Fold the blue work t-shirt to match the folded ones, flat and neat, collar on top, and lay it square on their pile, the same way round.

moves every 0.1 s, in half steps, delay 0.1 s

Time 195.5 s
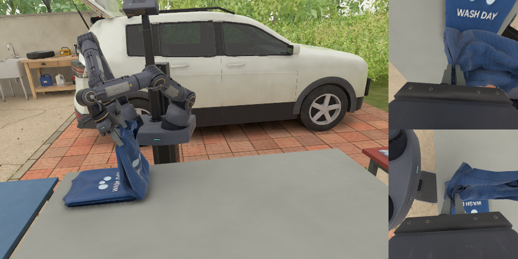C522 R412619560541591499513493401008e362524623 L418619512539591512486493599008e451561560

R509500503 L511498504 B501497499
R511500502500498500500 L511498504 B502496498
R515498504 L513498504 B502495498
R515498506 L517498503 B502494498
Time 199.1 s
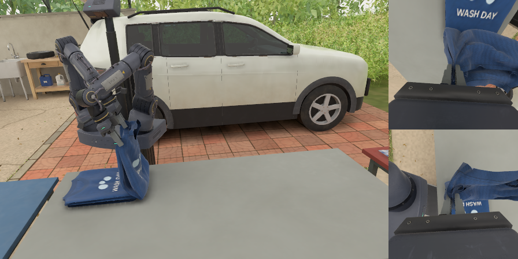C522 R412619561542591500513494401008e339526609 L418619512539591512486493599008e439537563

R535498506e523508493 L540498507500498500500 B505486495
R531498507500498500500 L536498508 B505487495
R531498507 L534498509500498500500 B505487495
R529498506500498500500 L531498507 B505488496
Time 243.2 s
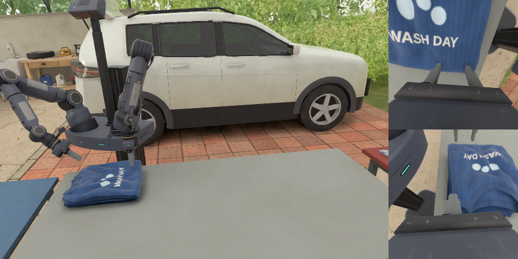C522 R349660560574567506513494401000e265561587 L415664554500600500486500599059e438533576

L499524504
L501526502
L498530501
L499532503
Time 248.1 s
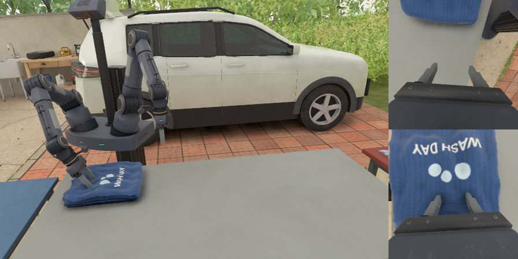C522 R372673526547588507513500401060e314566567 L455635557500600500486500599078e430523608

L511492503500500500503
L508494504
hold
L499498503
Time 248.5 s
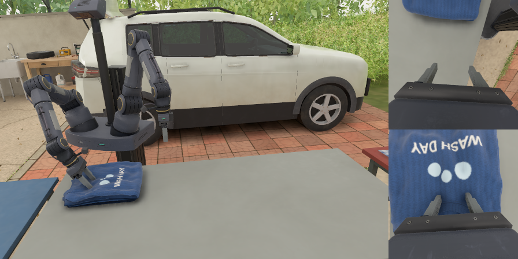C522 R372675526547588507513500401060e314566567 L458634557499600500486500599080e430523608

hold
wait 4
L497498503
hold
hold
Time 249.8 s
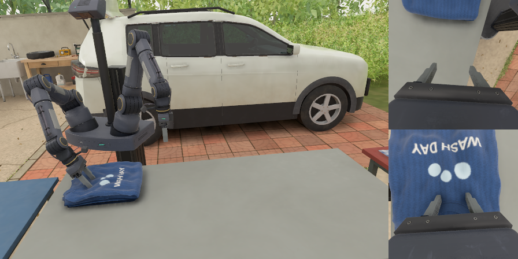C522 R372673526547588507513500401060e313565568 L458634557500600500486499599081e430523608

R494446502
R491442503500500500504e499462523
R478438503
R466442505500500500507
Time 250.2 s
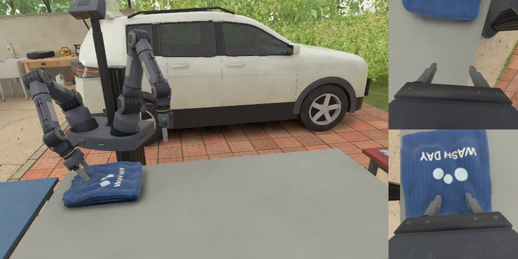C522 R371663526547588506513500401060e312558572 L458634557500600500486499599081e430523608

R449446506
R442452509500500500503
R439456508
R441462507
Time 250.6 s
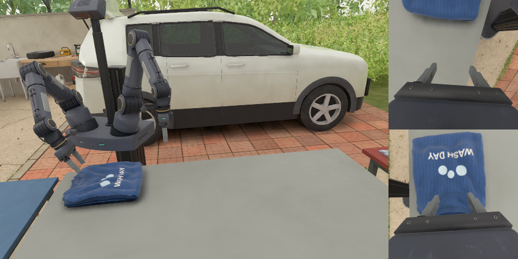C522 R362652527547588506513500401070e306550578 L458634557500600500486499599081e430523608

R442464509
R442466509500500500504
R440468510
R438470510
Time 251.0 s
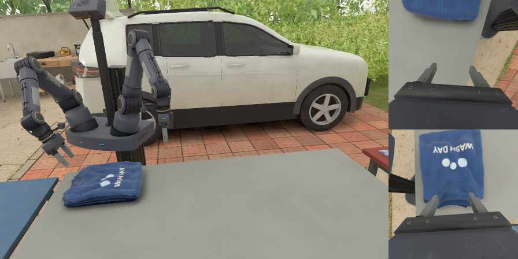C522 R350644528547588506513500401074e299546583 L458634557499600500486499599081e430523608

R439474512
R437474513502500499504
R432478512e476488523
R432480512e478488522
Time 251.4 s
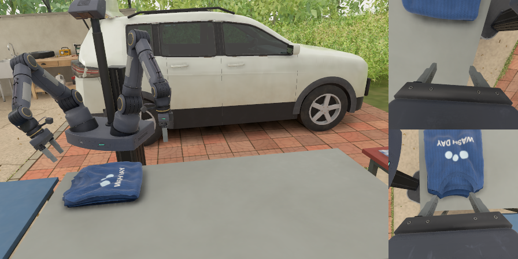C522 R337639530547588506513500401078e292543588 L458634557499600500486499599081e430523608

R441484512
R448488509
R460494507
R472496505
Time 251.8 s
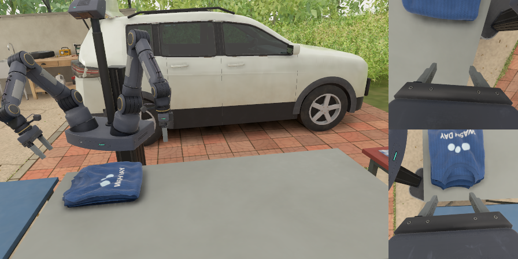C522 R325636532547588507513501401078e287541593 L458634557500600500486500599081e430523608

R487498504
R495498504
hold
hold
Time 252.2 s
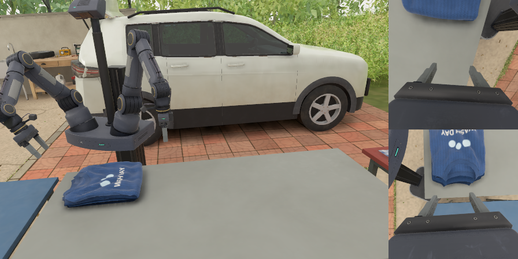C522 R321635532547588507513501401078e285541593 L458634557500600500486499599081e430523608

hold
hold
R499498503
R497498503
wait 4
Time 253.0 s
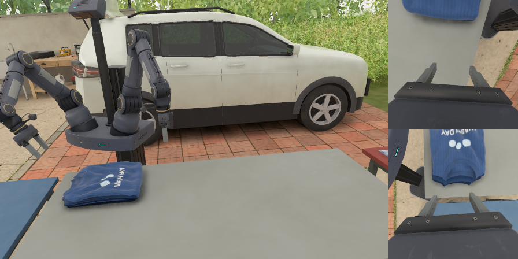C522 R321635532547588507513501401078e285541594 L458634557500600500486500599081e430523608

hold
hold
hold
hold
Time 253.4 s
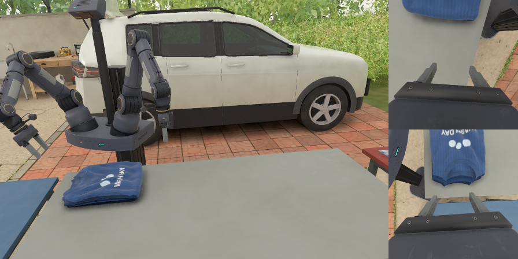C522 R321635532547588507513501401078e285541594 L458634557500600500486499599081e430523608

hold
hold
hold
hold
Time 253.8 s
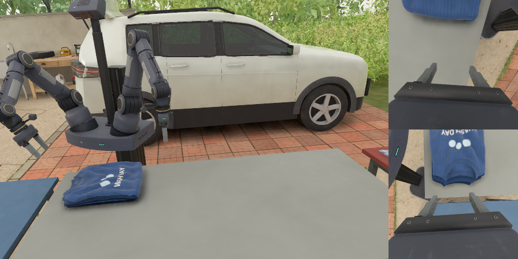C522 R321635532547588507513501401078e285541594 L458634557500600500486499599081e430523608

done
